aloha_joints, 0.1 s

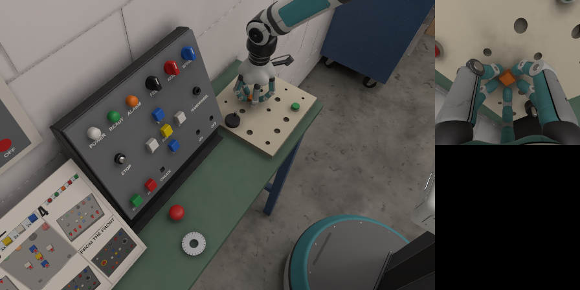R joints 1 51 89 0 40 -90, 651 -13 22, 0 0 -100, 2 100 0, 34, tips 0 -25 147, 24 -8 146, 15 20 147, -15 21 146, -24 -8 147. Torso joints 774. Base. Camera 341 665 831, 30 -47 -83, -82 -58 4
[0.021, 0.882, 1.553, -0.004, 0.707, -1.569, 0.22, 0.000, -0.025, 0.147, 0.024, -0.008, 0.146, 0.015, 0.020, 0.147, -0.015, 0.021, 0.146, -0.024, -0.008, 0.147, 0.774, 0.000, 0.000, 0.000]

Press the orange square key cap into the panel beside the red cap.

[0.022, 0.894, 1.552, -0.004, 0.694, -1.570, 0.22, 0.000, -0.026, 0.147, 0.024, -0.008, 0.146, 0.014, 0.020, 0.146, -0.015, 0.021, 0.146, -0.024, -0.007, 0.147, 0.774, 0.000, 0.000, 0.000]
